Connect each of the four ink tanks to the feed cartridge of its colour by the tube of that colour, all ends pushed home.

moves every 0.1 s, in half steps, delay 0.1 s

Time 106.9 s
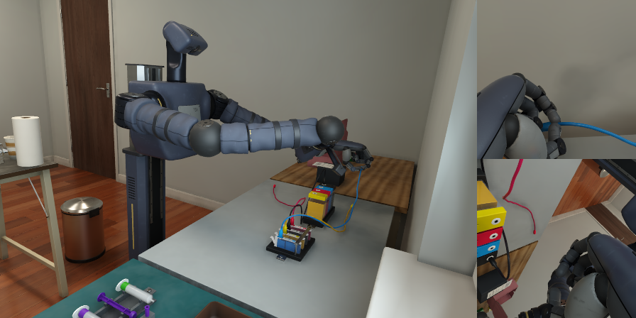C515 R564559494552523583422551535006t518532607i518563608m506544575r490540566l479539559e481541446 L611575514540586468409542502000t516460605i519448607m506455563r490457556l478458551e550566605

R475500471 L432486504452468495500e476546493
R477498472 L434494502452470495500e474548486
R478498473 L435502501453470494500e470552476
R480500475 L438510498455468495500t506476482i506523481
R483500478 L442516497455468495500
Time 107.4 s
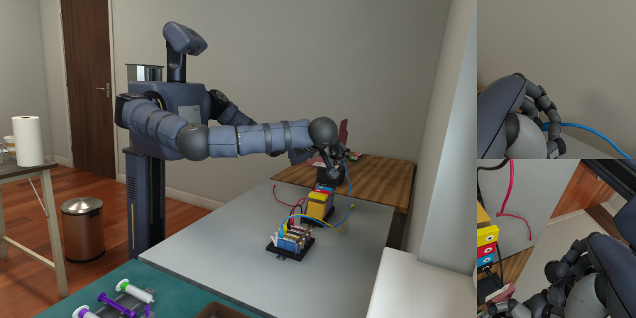C515 R557559486552523583422551535006t518532607i518563608m506544575r490540566l479539559e474543438 L592570514559562447420537454000t516460606i519448608m506455563r490457556l478458551e541582602

R483500480 L449524495453468494500
R484500482 L456530494453468494500
R487500485 L465534493455470495500
R488500486 L473538493456472494500t505478485i505520484m500500499r500499499e444548460
R490500487 L484536493460474495500t505482489i504517488m500500498r500499498l500499499e434548459
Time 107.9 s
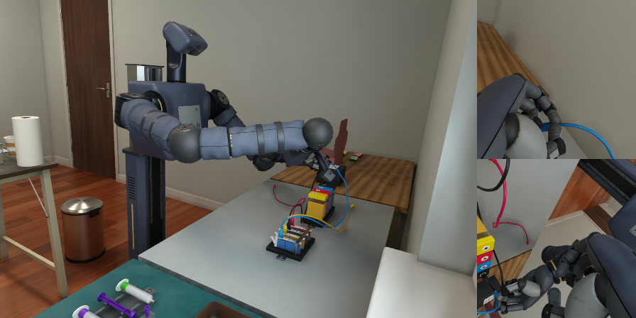C515 R554559481551523583422551535006t518532607i518563608m506544575r490540566l479539559e471543436 L582575513576537446437517424000t516460606i519448608m506455563r490457556l478458551e531594593

R491500489 L493532493466478495500t504486492i503513491e433544460
R493500493 L497528494473482496500t503489494i502510493e449530467
R494500494 L501524496480486497500t503492496i502508495m500500502r500500502l501501501
R499500496 L504516499489492500500t503493496i501507495m500501504r500501503l501501503
R500500497 Lt503493497i501506496m500501504r500501504l501502503
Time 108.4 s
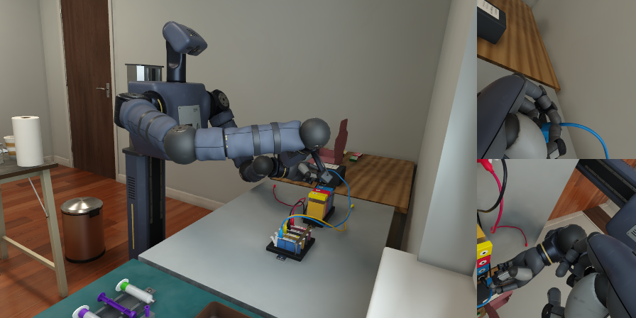C515 R551559478551523583422551535006t518532607i518563608m506544575r490540566l479539559e469543434 L580582512587518453454495412000t516461606i519448608m506455561r490457555l478458550e517603584

R500500500 Lt502495498i501505497m500501504r500501503l501501503
Lm500501504r500501503l501501503
Lm500500504r500501503l500501503
L500500500499500499500m500500503
R506500508 Lm500500502r500501502
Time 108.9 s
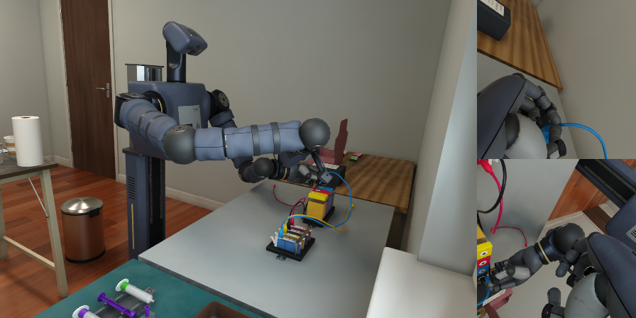C515 R551559478551523583421551535006t518532607i518563608m506544575r490540566l479539559e469543434 L580583512587518454455494411000t515462607i519448609m507457568r490459561l479460555e517603583

R517500522 Lm500500502l501500501
R535500542
R550500563
R559500574
R561500575 Lm500500499
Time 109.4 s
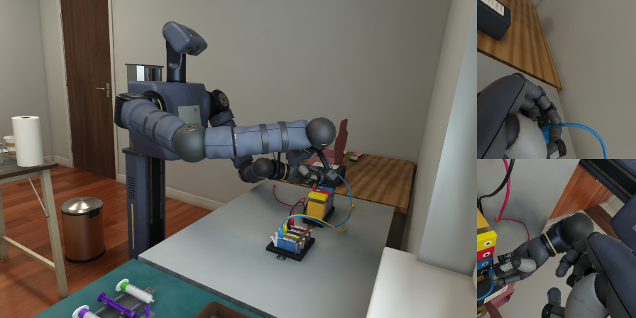C515 R558559486551523583421551535006t518532607i518563608m506544575r490540566l479539559e475543440 L580583512587517454455494411000t515462607i519448609m507457571r490460563l479460557e516603583

R556498568 Lr500499499
R546498559 Ll500500499
R535500545
R526500531
R516500518
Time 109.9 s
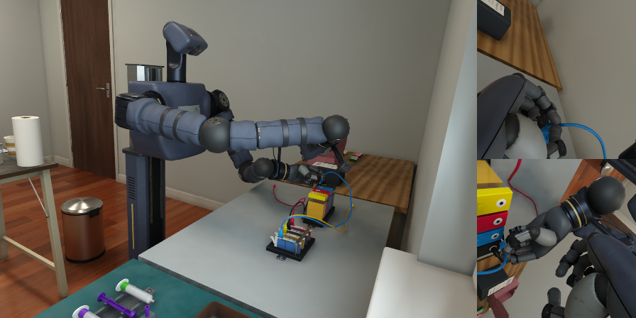C515 R571559503551523583421551535006t518532607i518563608m506544575r490540566l479539559e488540455 L580583512587517454455493411000t515462607i519448609m507457570r490459562l479460556e516603583

R506500508
hold
hold
Lm499505503
Lm499503505
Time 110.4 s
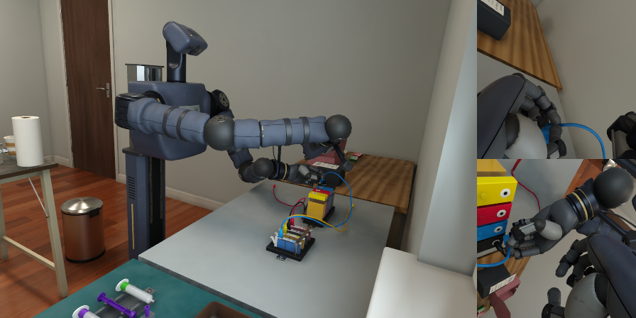C515 R573559506551523583421551535006t518532607i518563608m506544575r490540566l479539559e490539458 L580583512587517454455493411000t515462607i519448609m507457570r490459562l479460556e516603583

Lm499503505
Lm500502506
Lm500502505
Lm500502506
Lm500502506
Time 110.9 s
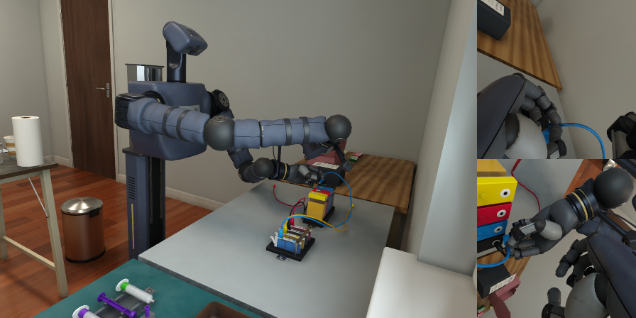C515 R573559506551523583421551535006t518532607i518563608m506544575r490540566l479539559e490539458 L580583512587517454455493411000t516462607i519448609m506462578r490459562l479460556e517603583

hold
hold
Lm499501506
Lm499501506
Lm499500507
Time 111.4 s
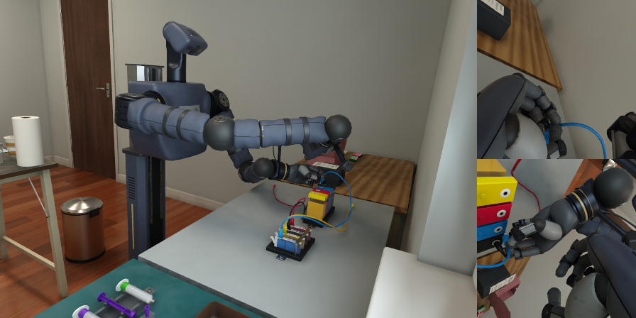C515 R573559506551523583421551535006t518532607i518563608m506544575r490540566l479539559e490539458 L580583512587517454455493411000t516462607i519447609m506465585r490459562l479460556e517603583

Lm499499507
Lm500498508
Lm500498508
hold
hold
